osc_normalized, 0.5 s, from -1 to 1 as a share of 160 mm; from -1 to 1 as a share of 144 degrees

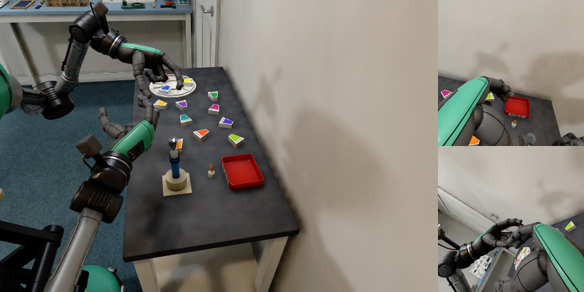R 384 149 1086, -35 93 13, 94 35 3, 66, tips 15 6 124, 24 87 125, 6 87 125, -10 40 66, -21 39 59. L 469 239 1077, 33 -66 -67, -90 -43 -2, 69, tips 15 -5 124, 24 -89 125, 6 -89 125, -10 -40 66, -22 -39 60. Camera 485 -375 1409, 16 75 -65, 98 -17 4

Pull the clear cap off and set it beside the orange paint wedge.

[0.347, -0.116, -0.658, -0.041, 0.022, -0.169, -0.37, 0.000, 0.000, 0.000, 0.000, 0.000, 0.000, 0.000, 0.000, 0.000, 0.000, 0.000, 0.000, 0.000, 0.000, 0.000, -0.004, -0.024, -0.332, 0.038, 0.016, -0.025, -0.45, 0.000, 0.000, 0.000, 0.000, 0.000, 0.000, 0.000, 0.000, 0.000, 0.000, 0.000, 0.000, 0.000, 0.000, 0.000]
